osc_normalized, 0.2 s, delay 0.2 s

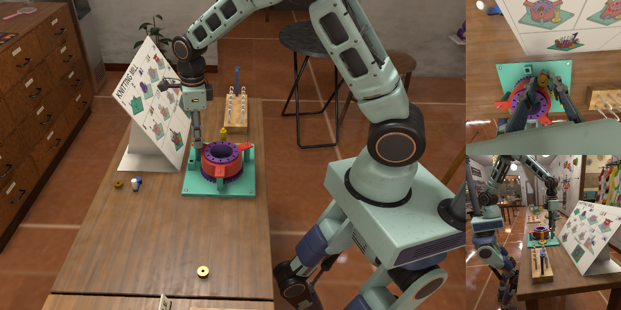R 377 -369 959, 0 0 -100, -14 -99 0, 32. Base. Camera 532 463 1573, -24 -74 -63, -95 30 0

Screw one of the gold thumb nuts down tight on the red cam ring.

[0.000, 0.000, 0.000, 0.002, 0.002, 0.681, 0.54, 0.000, 0.000, 0.000]
